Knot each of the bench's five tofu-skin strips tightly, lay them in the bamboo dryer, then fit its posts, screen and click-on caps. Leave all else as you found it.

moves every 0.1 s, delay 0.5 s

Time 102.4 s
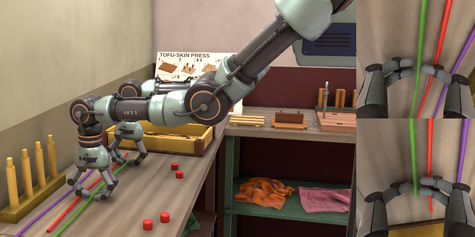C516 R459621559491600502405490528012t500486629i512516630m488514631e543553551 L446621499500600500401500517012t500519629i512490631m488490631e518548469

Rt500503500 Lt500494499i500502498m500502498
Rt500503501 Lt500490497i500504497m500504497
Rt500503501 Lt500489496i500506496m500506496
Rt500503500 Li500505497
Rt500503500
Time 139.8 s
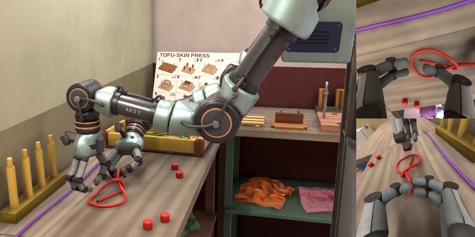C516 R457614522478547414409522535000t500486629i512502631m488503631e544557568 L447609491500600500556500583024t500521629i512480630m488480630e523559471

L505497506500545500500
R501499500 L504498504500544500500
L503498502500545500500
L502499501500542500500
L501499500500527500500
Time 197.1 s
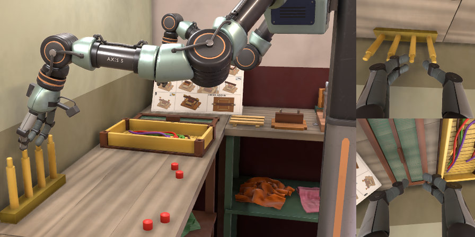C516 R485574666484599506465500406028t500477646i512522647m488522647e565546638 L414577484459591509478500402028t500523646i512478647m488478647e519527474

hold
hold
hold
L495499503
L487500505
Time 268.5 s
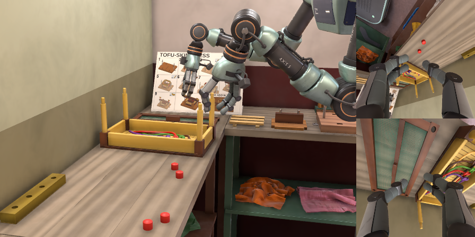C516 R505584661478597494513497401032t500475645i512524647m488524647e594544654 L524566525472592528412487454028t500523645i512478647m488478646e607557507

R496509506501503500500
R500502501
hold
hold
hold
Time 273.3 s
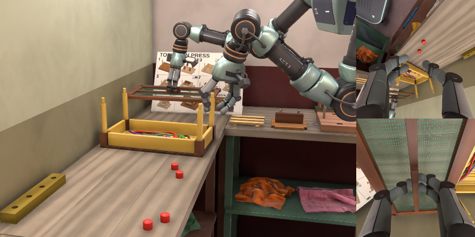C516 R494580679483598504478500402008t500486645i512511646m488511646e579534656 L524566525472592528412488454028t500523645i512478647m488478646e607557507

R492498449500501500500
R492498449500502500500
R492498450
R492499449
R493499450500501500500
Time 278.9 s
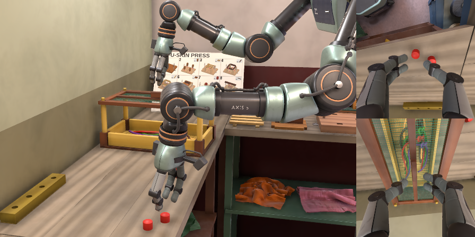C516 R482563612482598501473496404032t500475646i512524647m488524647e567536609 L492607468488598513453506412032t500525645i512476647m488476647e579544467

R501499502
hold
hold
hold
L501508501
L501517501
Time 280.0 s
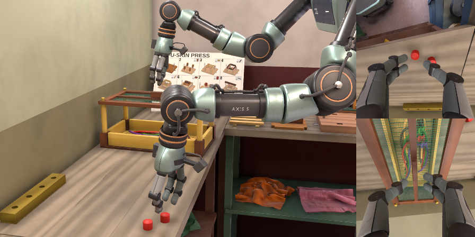C516 R482563613482598501473496404032t500475646i512524647m488524647e566536609 L492609468487598513453505412032t500525645i512476647m488476647e579544467

Lt500496500i500505500m500504500
Li500506500m500505500
Lt500496500
Lt500496500i500506500m500505500
Lt500496500i500506500m500505500
Lt500496500i500506500m500505500
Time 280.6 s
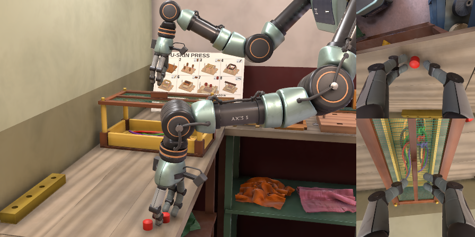C516 R482563613482598501473496404032t500475646i512524647m488524647e566536609 L492616468487598513453505412032t500525645i512476647m488476647e578545470

Lt500496500i500506500m500505500
L501499500t500501500i500503500m500505500
Lt500499500i500502499m500501500
Lt500484493i500513494m500511495
Lt500469483i500523488m500521489
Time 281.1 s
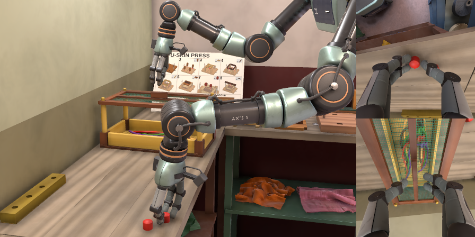C516 R482563613482598501473496404032t500475646i512524647m488524647e566536609 L492616468487598513453505412018t500519645i512484647m488483647e578545470

Lt500461475i500530483m500529484
Lt500464476i500530483
Lt500469481i500527486m500525487
Lt500475486i500523489m500521490
Lt500475487i500522489
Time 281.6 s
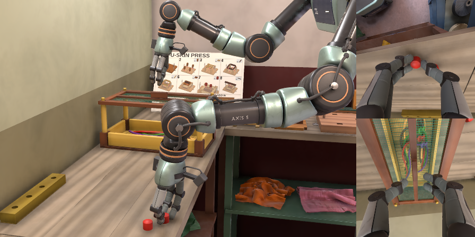C516 R482563613482598501473496404032t500475646i512524647m488524647e566536609 L492616468487598513453505412013t500517645i512488647m488487647e578545470

hold
hold
L501497501
L501489501
L501481502
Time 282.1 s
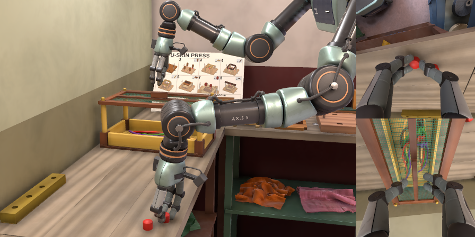C516 R482563613482598501473496404032t500475646i512524647m488524647e566536609 L492616468487598513453505412009t500514644i512488646m488488646e578545470

L499479509500498500500
L496481519500497500500
L493479531500496500500
L492475540501496499500
L491473544501496499500
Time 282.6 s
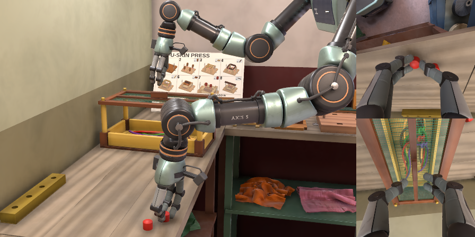C516 R482563613482598501473496404032t500475646i512524647m488524647e566536609 L492614468487598513453505412009t500515644i512488646m488488646e578545469

L490471545500497499500
L490471545500497500500
L490471545500496500500
L491472544500496499500
L490470545501496499500
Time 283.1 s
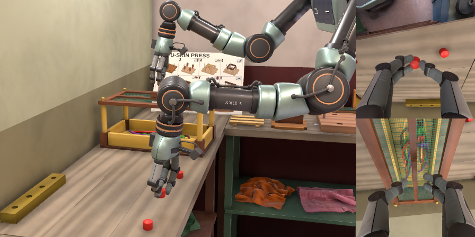C516 R482563613482598501473496404032t500475646i512524647m488524647e566536609 L489603480487598513458506410009t500515644i512488646m488488646e577546475

L490470545501497499500
L490471545500497499500
L490471545500496500500
L490471545500496500500
L491471544500496500500
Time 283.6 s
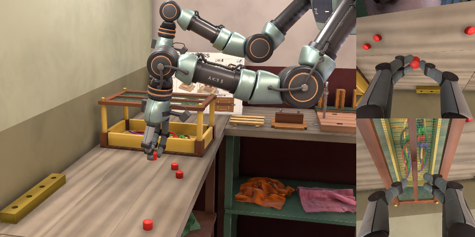C516 R482563613482598501473496404032t500475646i512524647m488524647e566536609 L483589503487598512464506407009t500515644i512488646m488488646e569546492

L491472543501497500500
L491472543501497500500
L491473541500496499500
L493477534500496499500
L496484524501497500500
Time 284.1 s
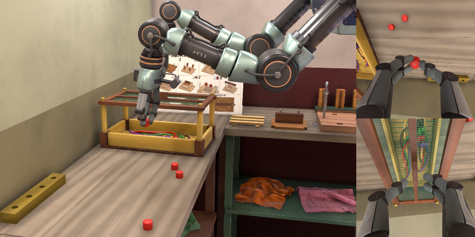C516 R482563613482598501473496404032t500475646i512524647m488524647e567536609 L477573527488599512471507405009t500515644i512488646m488488646e560538512

L498491512501498501500
L500496503
hold
hold
hold
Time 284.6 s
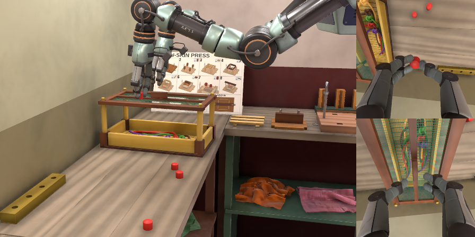C516 R482563613482598501473496404032t500475646i512524647m488524647e567536609 L471560549488599511477508403009t500515644i512488646m488488646e553526526

hold
hold
L502499498
hold
hold
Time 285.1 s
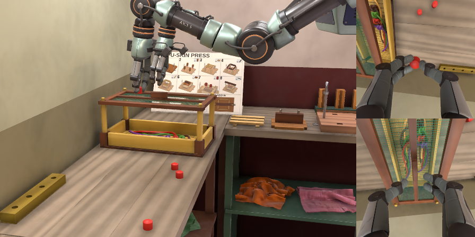C516 R482563613482598501473496404032t500475646i512524647m488524647e567536609 L470558552487599511479509403009t500515644i512488646m488488646e552524527

hold
L501499500 B503501496
B513502486
B526503471
B539504458
B547505448
B550505445
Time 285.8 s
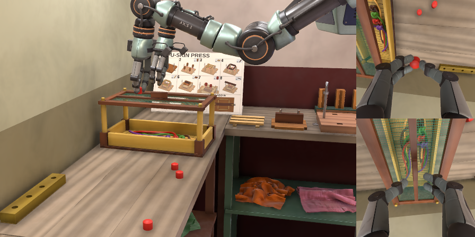C516 R482563613482598501473496404032t500475646i512524647m488524647e567536609 L470558552487599511479509403009t500515644i512488646m488488646e552524527

B548505447
L505496499500500500500 B542505453
B532504463
L506496498 B519502477
hold
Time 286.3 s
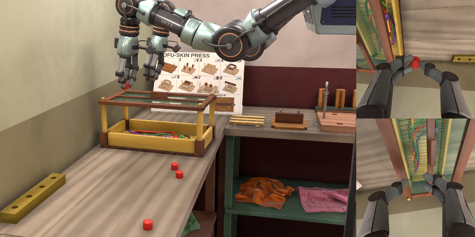C516 R475562630482598503462496408032t500475646i512524647m488524647e558535617 L456558571488598513468509406009t500515644i512488646m488488646e534523537

hold
hold
hold
hold
hold
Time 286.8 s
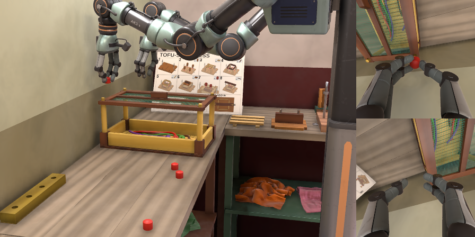C516 R467563654483598506448496414032t500475646i512524647m488524647e548536627 L440558599491599514454509412009t500515644i512488646m488488646e512524553

hold
hold
hold
hold
L495506502
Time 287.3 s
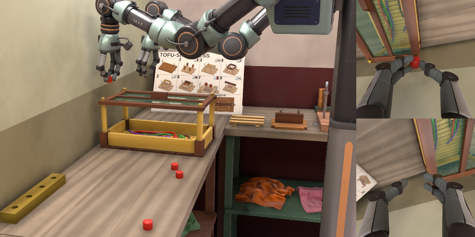C516 R469563654483598506448496414032t500475646i512524647m488524647e549536627 L441558598491599514454509412009t500515644i512488646m488488646e512524552

L488514506
L486515507
L489512506t500473485i500524488m500523488
L495506503t500474486
Lt500475487i500522489m500521489
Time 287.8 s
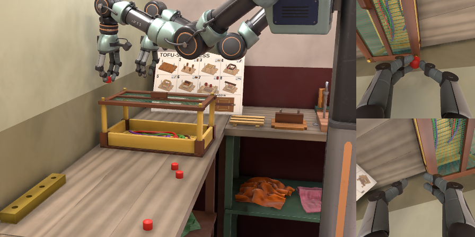C516 R468563654483598506448496414032t500475646i512524647m488524647e548536627 L441558598491599514454509412009t500515644i512488646m488488646e512524553

hold
hold
hold
hold
L501506500
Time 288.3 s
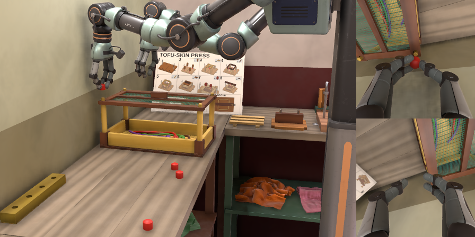C516 R468563654483598506448496414032t500475646i512524647m488524647e548536627 L434565601492599514454509412009t500515644i512488646m488488646e508518552

L502512501
L502514500
L501513500
L501511499
L501509499
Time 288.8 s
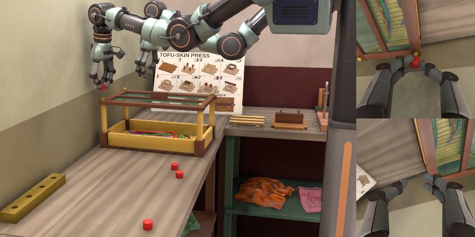C516 R468563654483598506448496414032t500475646i512524647m488524647e548536627 L435565601491599514454509412009t500515644i512488646m488488646e508519552

L502509499
L502510499
hold
L502505499t500472484i500525487m500524487
L501505499t500468481i500528485m500527485
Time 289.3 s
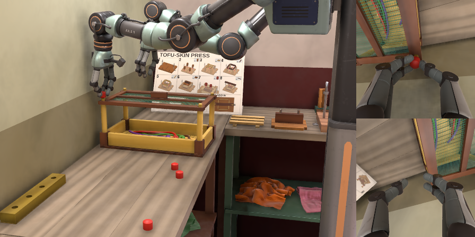C516 R468563654483598506448496414032t500475646i512524647m488524647e548536627 L435572602491599514454509412009t500515644i512488646m488488646e508519552

Lt500465478i500530483m500529483
R502499500500498500500 L501506499t500466478
R510498498501489503500 L502513498
R520497496502480506500 L503520497
R531497494502475508500 L504527496t500466478m500528485
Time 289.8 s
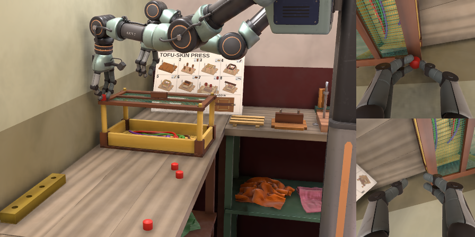C516 R469563654483598506448496414032t500475646i512524647m488524647e548536628 L435574602491598515453509412009t500515644i512488646m488488646e508519551

R539496493502473508500 L504533495
R542497493502473508500 L504533496
R541497493502474509500 L504532496
R485503503499506497500 L495503501500500500500
R464505507498517493500
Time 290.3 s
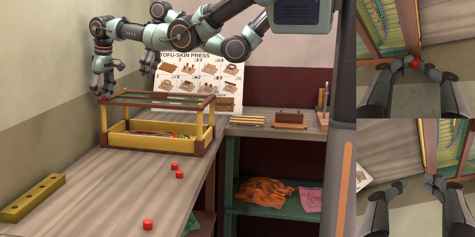C516 R473562653478597504462495408032t500475646i512524647m488524647e553540627 L434575602490598515453509412009t500514643i512488646m488487645e507519551

L492505502500500500500
R499500498
hold
hold
L501505499
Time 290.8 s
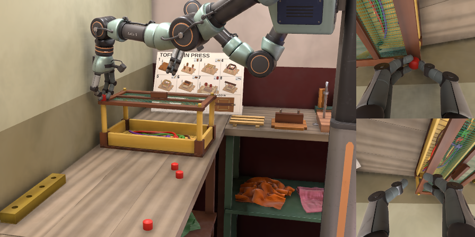C516 R489560651466594498494495400032t500475646i512524647m488524647e568549628 L435574602489598516453509412008t500513643i512487645m488486646e507519551

hold
L502505499
L503505498499500499500
L505506498498500499500
L505506498
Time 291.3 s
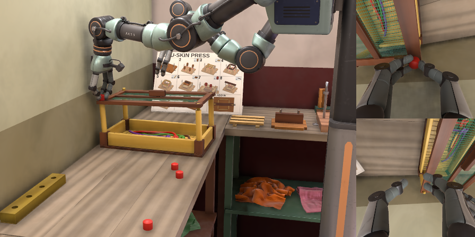C516 R483560651469595500486495401032t500475646i512524647m488524647e564547627 L433574603489598517453509412009t500513643i512487646m488486646e507519551

L506506498498500499500
L506507497
hold
L504506498499500499500
hold
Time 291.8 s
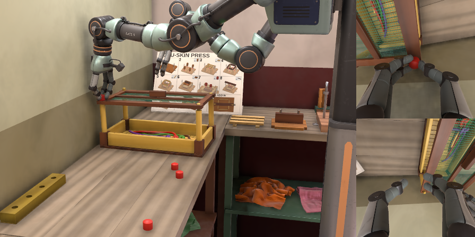C516 R483561651469595500486495401032t500475646i512524647m488524647e564547627 L434574602489598516453509412009t500513643i512487646m488486646e507519551

hold
R508498498501492502500 Lt500470482i500528486m500527486
R517497497501484504500 Lt500485493i500513495m500513495
R527497495501481505500 Lt500501500i500500501m500500501
R533496494502481506500 Lt500502500i500498500m500499500
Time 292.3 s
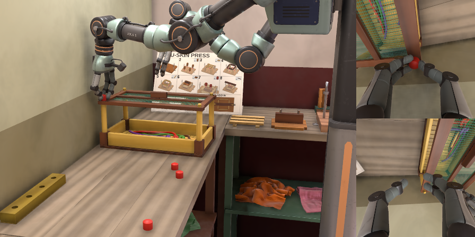C516 R483561651469595500486495401032t500475646i512524647m488524647e564547627 L435575602490598514453508412009t500513643i512487646m488486646e508520551

R536495494502480506500 Lt500502500i500497500m500497500
R534495494501480505500 L502505498t500503500i500496500m500497499
R528497495501481504500 L502497498t500507501i500490501m500492500
R521498496502482503500 L502487499t500510502i500488502m500492500
R512498497501488502500 L501475500t500507502m500495500
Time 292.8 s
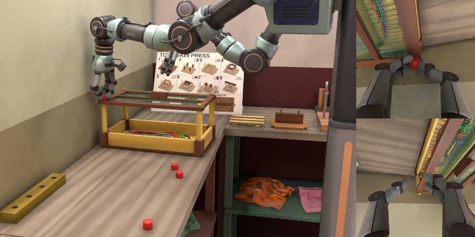C516 R489560650465594495504496400032t500475646i512524647m488524647e570550629 L435575602490598514453508412011t500514643i512487646m488486646e508520551

L501469498t500503501i500497500m500498500
L502478490
L502491481i500501500
L502499472
L501499468
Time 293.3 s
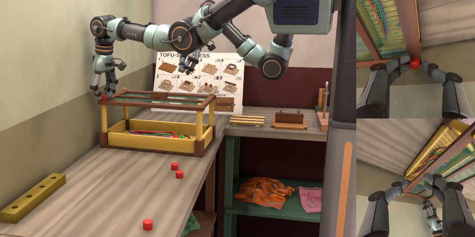C516 R505558648460591485539501408032t500475646i512524647m488524647e589554641 L435573602491599514453508412026t500522644i512479646m488478646e508520552

L502500471
R501499499 L502500477
L502499487
hold
hold
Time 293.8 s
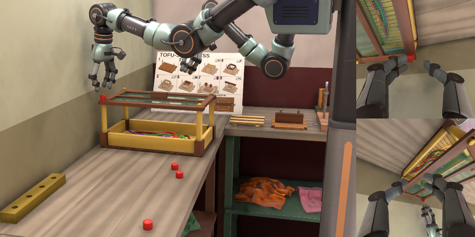C516 R506558647460590483543501410032t500475646i512524647m488524647e591553643 L436565595490599514453508412032t500525645i512476646m488476646e510524549

hold
hold
hold
R501499498
hold
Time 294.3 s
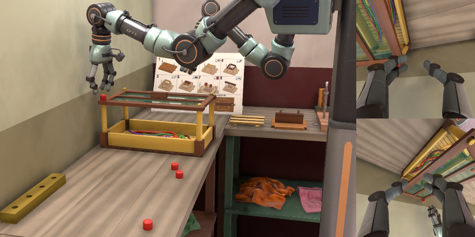C516 R506558647461590483542501409032t500475646i512524647m488524647e590553643 L436565586491599514453508412032t500525645i512476646m488476646e511529544

hold
hold
B499502501
B497509502
R501499498 B494520505
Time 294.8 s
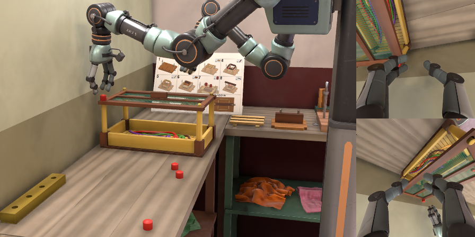C516 R506558647460590483542501409032t500475646i512524647m488524647e590553642 L436565586491599514453508412032t500525645i512476646m488476646e511529544

B490532508
B486541511
B483548512
L501499497 B481556514
B480561516
B479562516
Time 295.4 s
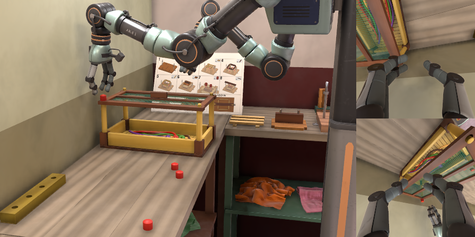C516 R505558644461590482543501410032t500475646i512524647m488524647e590554638 L436565583490599513454507412032t500525645i512476646m488476646e511529540

B478563517
B478564517
B479562516
B481557515
B483552514
